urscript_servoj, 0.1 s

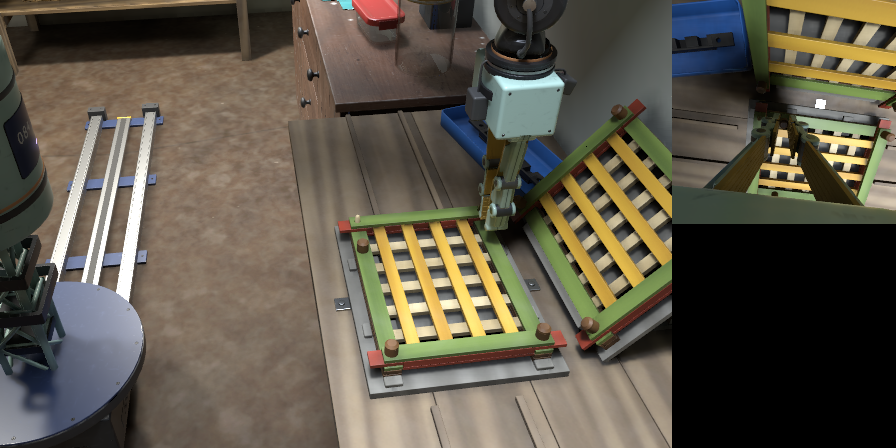R joints 22 58 76 0 46 -23, 908 -363 71, 1 0 -100, 0 -100 0, 17. Torso joints 165. Camera 563 -1142 706, 10 77 -63, 99 -13 -1
servoj([0.3926, 1.0183, 1.3197, 0.0020, 0.7944, -0.3969])
rq_move(231)
set_torso([0.165])

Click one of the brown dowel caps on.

servoj([0.3675, 0.9989, 1.3454, -0.0003, 0.7947, -0.3704])
rq_move(255)
